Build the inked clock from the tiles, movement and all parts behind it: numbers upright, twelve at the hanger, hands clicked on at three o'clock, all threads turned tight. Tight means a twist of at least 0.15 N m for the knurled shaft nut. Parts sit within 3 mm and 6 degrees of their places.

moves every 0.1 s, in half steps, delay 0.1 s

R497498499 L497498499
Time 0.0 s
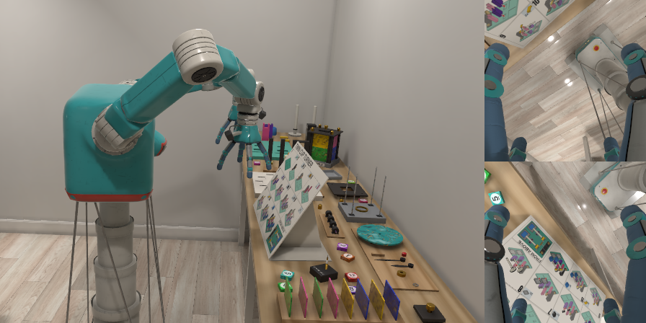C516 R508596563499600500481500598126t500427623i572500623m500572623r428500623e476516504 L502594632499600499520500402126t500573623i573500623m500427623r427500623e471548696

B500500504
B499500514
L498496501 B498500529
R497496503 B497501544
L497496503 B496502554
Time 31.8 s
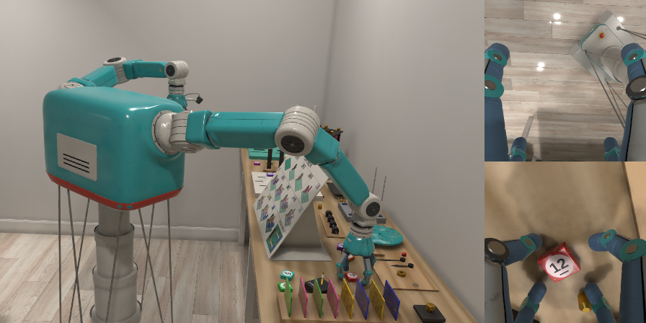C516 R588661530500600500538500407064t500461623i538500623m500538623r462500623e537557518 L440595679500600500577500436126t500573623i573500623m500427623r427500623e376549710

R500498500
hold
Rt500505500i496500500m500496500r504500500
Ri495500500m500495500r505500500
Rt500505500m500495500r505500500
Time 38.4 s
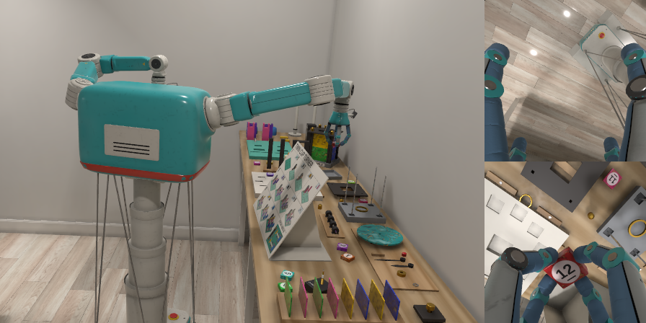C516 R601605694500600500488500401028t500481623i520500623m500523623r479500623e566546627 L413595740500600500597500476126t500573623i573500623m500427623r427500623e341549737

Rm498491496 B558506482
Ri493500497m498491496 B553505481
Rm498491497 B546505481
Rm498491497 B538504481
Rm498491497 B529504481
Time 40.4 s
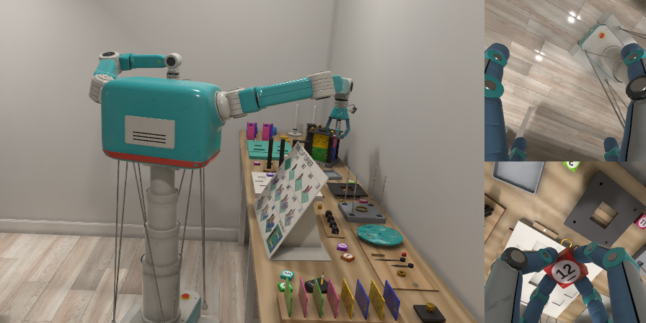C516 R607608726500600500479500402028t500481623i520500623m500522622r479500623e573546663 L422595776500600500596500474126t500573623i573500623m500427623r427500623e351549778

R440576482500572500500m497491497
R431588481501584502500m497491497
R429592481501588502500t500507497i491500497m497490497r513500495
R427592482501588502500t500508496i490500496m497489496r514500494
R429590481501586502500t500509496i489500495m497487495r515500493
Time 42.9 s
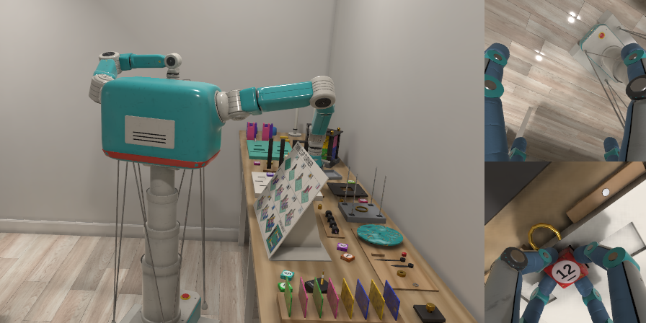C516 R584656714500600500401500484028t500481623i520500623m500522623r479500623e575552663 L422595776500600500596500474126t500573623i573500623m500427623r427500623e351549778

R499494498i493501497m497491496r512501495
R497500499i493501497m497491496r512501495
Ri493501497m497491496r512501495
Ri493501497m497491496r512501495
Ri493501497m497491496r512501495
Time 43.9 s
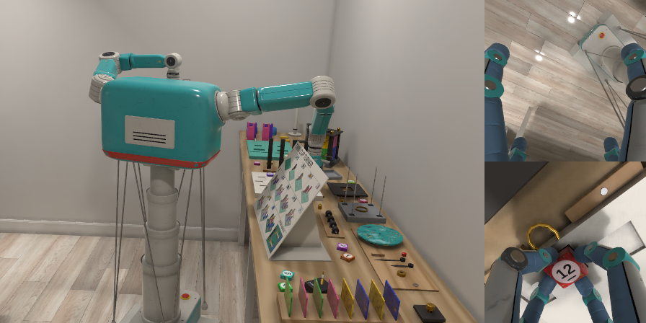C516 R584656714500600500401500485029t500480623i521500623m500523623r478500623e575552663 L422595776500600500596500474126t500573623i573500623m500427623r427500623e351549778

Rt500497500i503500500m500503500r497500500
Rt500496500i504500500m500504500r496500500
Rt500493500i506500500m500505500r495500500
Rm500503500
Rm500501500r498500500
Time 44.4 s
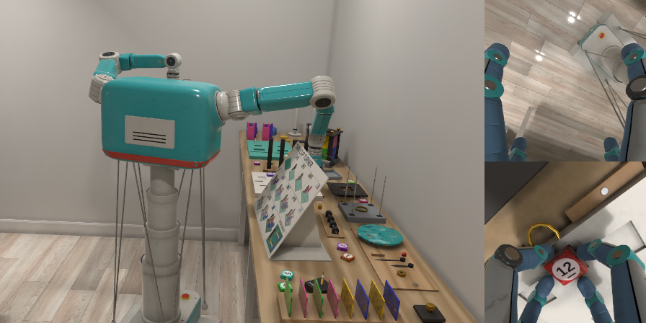C516 R584656714500600500401500485041t500474623i526500623m500528623r473500623e575552663 L422595776500600500596500474126t500573623i573500623m500427623r427500623e351549778

hold
hold
R499484498i502500500
R499462498i502500501
R499446498i500500501
R501444497i499500500
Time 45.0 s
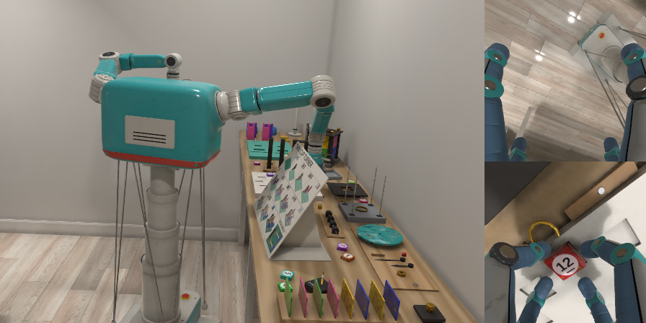C516 R584652714500600500401500485043t500472623i529500623m500528623r473500623e574550660 L422595776500600500596500474126t500573623i573500623m500427623r427500623e351549778

R499462498
R500482500
hold
hold
R490482512500492500500i501500500r499500500
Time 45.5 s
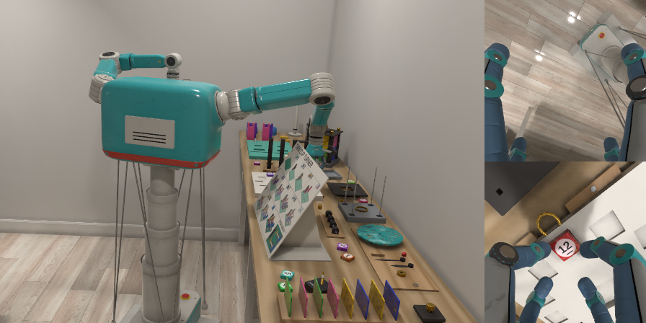C516 R584645714500600500401500485043t500472623i528500623m500528623r473500623e573548657 L422595776500600500596500474126t500573623i573500623m500427623r427500623e351549778

R477464530500484500500
R460446553500472500500
R448434572500462500500
R442428581500458500500
R440428582500456500500e505496556
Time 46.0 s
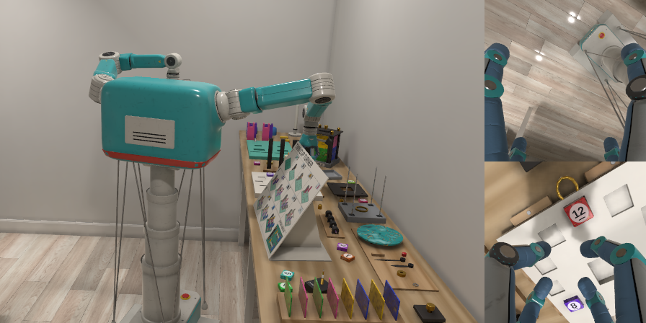C516 R575633727500600500407500462043t500472623i528500623m500528623r472500623e574548663 L422595776500600500596500474126t500573623i573500623m500427623r427500623e351549778

R440428580500456500500e501490568
R442428581500458500500
R440432582500456500500
R438438587502454499500
R435452590502452499500
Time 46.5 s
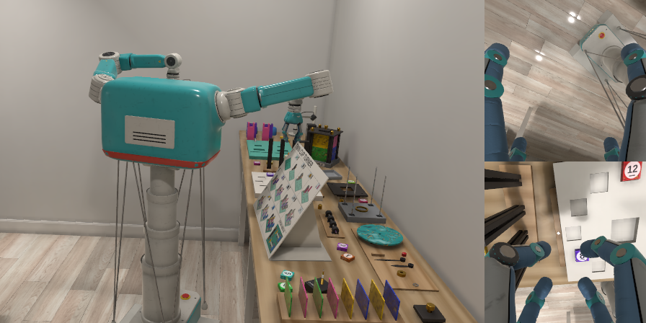C516 R559615750500600500430500428043t500472623i528500623m500528623r472500623e573545683 L422595776500600500596500474126t500573623i573500623m500427623r427500623e351549778

R432466593500450500500
R430482598500448500500
R428494599500448500500
R429504596500450500500e449506604
R433518591502452499500e446516597
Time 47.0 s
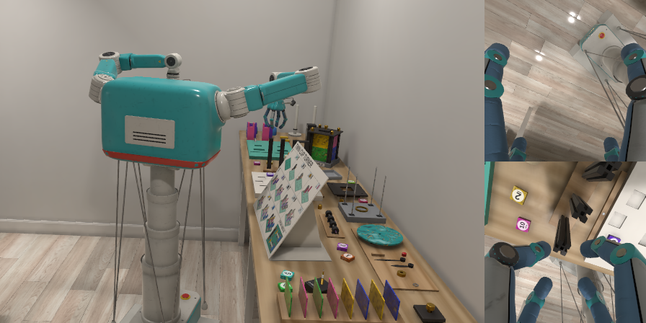C516 R542609774500600499467499406043t500472623i528500623m500528623r472500623e566546706 L422595776500600500596500474126t500573623i573500623m500427623r427500623e351549778

R451556569502464499500e457534575
R468596546502476499500
R479612531502484499500
R480608527503486501500
R482588521501488502500
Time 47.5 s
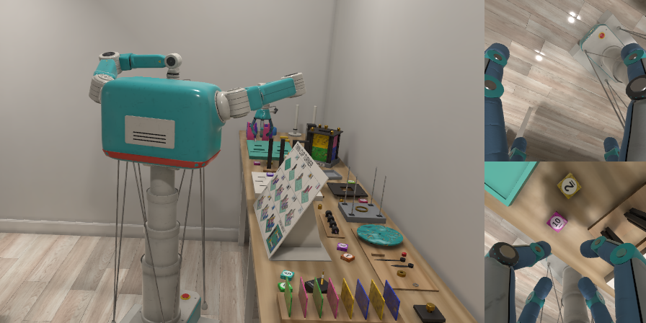C516 R530631792500600499498499400043t500472623i528500623m500528623r472500623e554560728 L422595776500600500596500474126t500573623i573500623m500427623r427500623e351549778

R488562515500492500500
R496530506502496499500
R498508501
hold
hold
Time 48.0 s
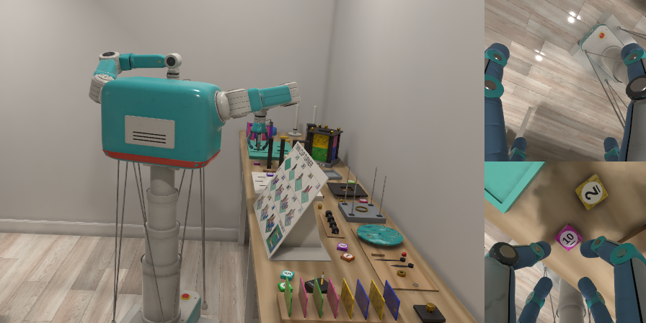C516 R528643795500600500504500400043t500472623i528500623m500528623r472500623e551565731 L422595776500600500596500474126t500573623i573500623m500427623r427500623e351549778

hold
hold
R500494496
hold
hold
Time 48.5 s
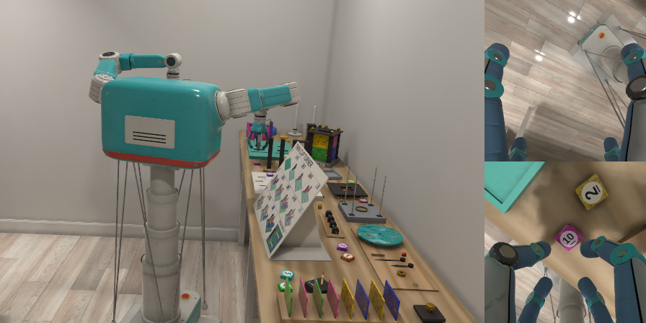C516 R528643795500600500503500400043t500472623i528500623m500528623r472500623e551565731 L422595776500600500596500474126t500573623i573500623m500427623r427500623e351549778

hold
R501518497
R501540497
R502564495
R502574495
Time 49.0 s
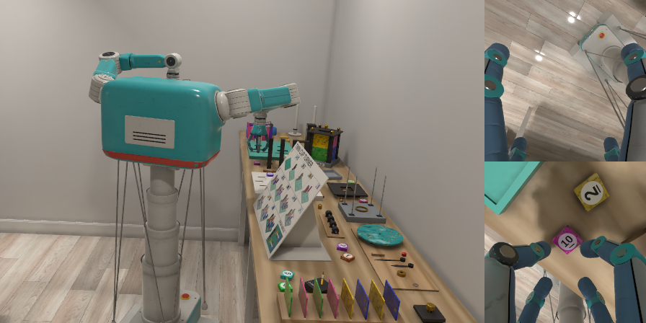C516 R528648795500600500503500400043t500472623i528500623m500528623r472500623e551569731 L422595776500600500596500474126t500573623i573500623m500427623r427500623e351549778

R501566497
R501546497
R499522498500500500500
hold
hold
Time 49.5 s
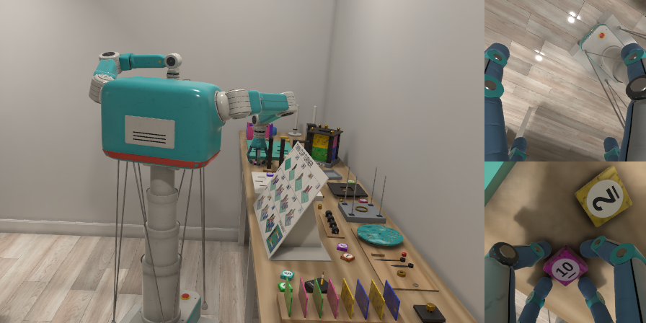C516 R529662794500600500504500400043t500472623i528500623m500528623r472500623e549576733 L422595776500600500596500474126t500573623i573500623m500427623r427500623e351549778

hold
Rt500505500i495500500m500496500r505500500
hold
Rt500505500m500496500r505500500
Rt500505500i495500500m500496500r506500500
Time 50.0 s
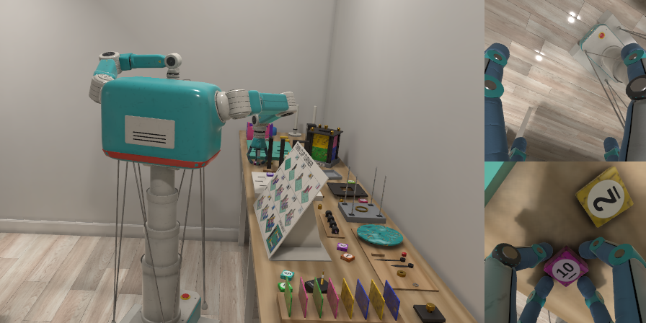C516 R528662794500600500503500400036t500476623i525500623m500525623r475500623e549576733 L422595776500600500596500474126t500573623i573500623m500427623r427500623e351549778

Rt500505500i495500500m500496500r505500500
Rt500505500i495500500m500496500r506500500
Rt500501500i495500500m500501500r501500500
Rt500503498i495500498m500495498r506500497
Rt500507497i490500496m500490496r511500495
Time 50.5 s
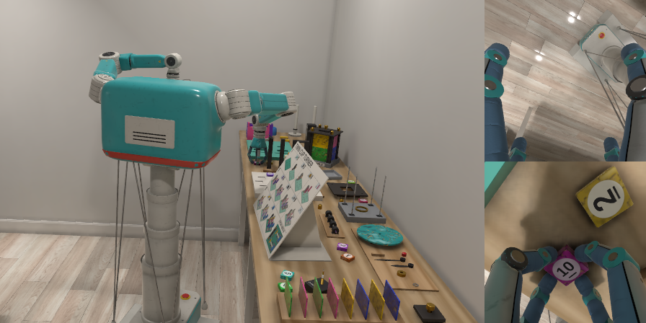C516 R528662794500600500503500400030t500480624i521500624m500524623r478500624e549576733 L422595776500600500596500474126t500573623i573500623m500427623r427500623e351549778

Rt500508496i489500494m500487495r513500494
R499484498t500506498i491500496m500491497r510500496
R499460498
R500426496500502500500
R502398489500506500500t500506497
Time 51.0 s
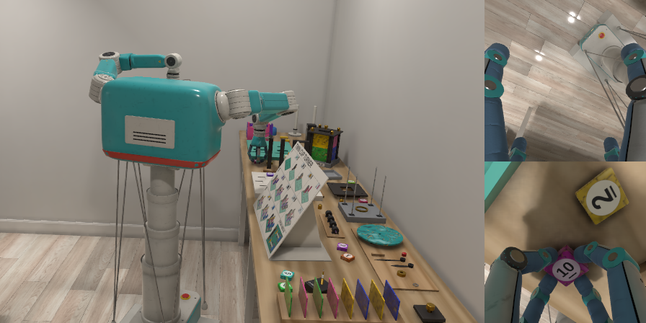C516 R528658794500600500503500400028t500481623i521500623m500522623r480500623e550574732 L422595776500600500596500474126t500573623i573500623m500427623r427500623e351549778

R503380480500510500500e523426477 Le500500500
R504378471500516500500
R507378466500520500500
R508380463498522501500t500507497i490500496m500490496r511500495
R511386455498528501500i489500495m500489496r512500495
